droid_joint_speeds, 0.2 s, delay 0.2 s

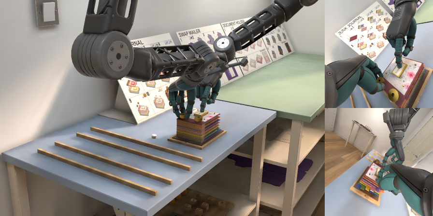R joints 16 59 -78 111 88 -34 -81, 182 -133 78, -5 15 -99, -26 95 16, 0, tips 33 78 95, 29 110 121, 5 40 64, -10 38 59. L joints -9 28 -79 114 -40 -76 78, 157 0 90, 0 0 -100, -99 14 0, 16, tips 16 -31 124, 24 -62 126, 6 -63 125, -10 -40 61. Torso joints 648. Base. Camera -704 787 496, 74 -60 -32, -63 -78 0

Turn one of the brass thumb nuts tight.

[0.00, 0.00, 0.00, 0.00, 0.00, 0.00, 0.00, 1.00, 0.000, 0.000, 0.000, 0.000, 0.000, 0.000, 0.000, 0.000, 0.000, 0.000, 0.000, 0.000, 0.93, 0.36, -0.49, 0.09, 1.29, 1.01, -1.58, 0.99, 0.000, 0.000, 0.000, 0.000, 0.000, 0.000, 0.000, 0.000, 0.000, 0.000, -0.004, -0.007, -0.001, 0.000, 0.000, 0.00]
